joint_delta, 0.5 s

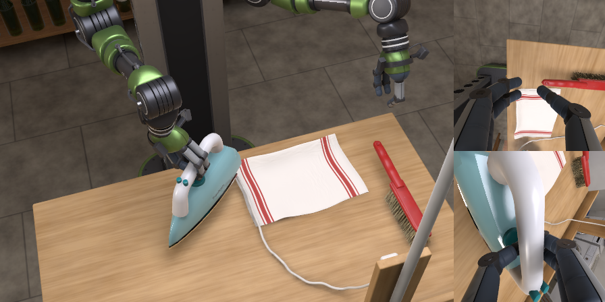R joints -14 -6 111 -3 -108 -36, 458 -82 166, 38 44 -81, 52 62 58, 0, tips 0 -5 142, 12 2 143, -12 1 142. L joints 39 -11 119 25 -76 141, 387 413 183, 0 1 -100, 100 0 0, 24, tips 0 21 146, 12 -20 147, -12 -20 147. Torso joints 813. Camera 1277 -198 1299, -60 13 -79, 28 96 -5

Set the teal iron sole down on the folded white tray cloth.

R261554447531491952500t500519490i500489495m500481488 L501500500501501499499t500500500i500500500m500500501
